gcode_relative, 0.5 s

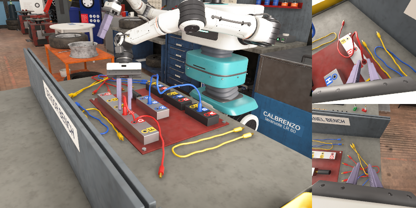R 433 -416 1138, 45 -4 -89, -8 -100 0, 30. L 533 45 946, 25 47 -84, 88 -48 0, 25. Base. Camera 896 838 1342, -49 -77 -41, -85 53 1

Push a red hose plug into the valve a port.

T2 G91 G1 X-9.9 Y-20.5 Z48.4 A-0.8 B0.3 C-2.5 S29.5
